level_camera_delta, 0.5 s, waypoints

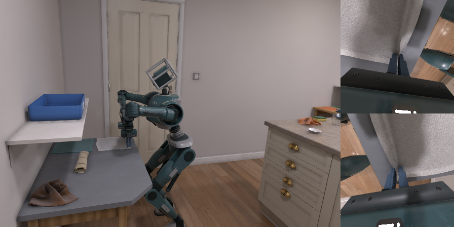R -341 650 1796, -1 100 -2, -95 -1 -30, 10. L -280 650 1606, -1 100 0, 96 1 30, 5. Base. Camera 1426, 1 24 97, 100 -4 0

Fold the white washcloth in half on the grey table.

R498501499500500500496 L498500498499500500497 B500500500
